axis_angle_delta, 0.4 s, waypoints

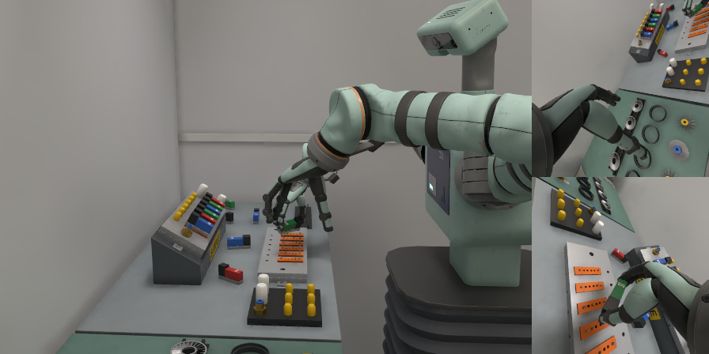R 396 -280 107, 0 -1 -100, 76 65 -1, 62, tips 13 3 105, 18 77 105, 4 77 105. L 371 296 298, 0 0 -100, -88 48 0, 81, tips 13 10 103, 18 -89 104, 3 -90 105. Base. Camera 366 1084 549, 7 -97 -22, -100 -7 0

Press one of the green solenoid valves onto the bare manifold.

right position: 0.2 0.0 0.1; rotation: 0.00 0.00 1.00 44.2; gripper: 4.7; thumb: 0.4 4.5 -1.1; index: -0.1 -3.2 -0.5; middle: 0.0 -1.6 -0.2
left position: 0.0 0.0 0.1
base: 0.0 0.0 0.0
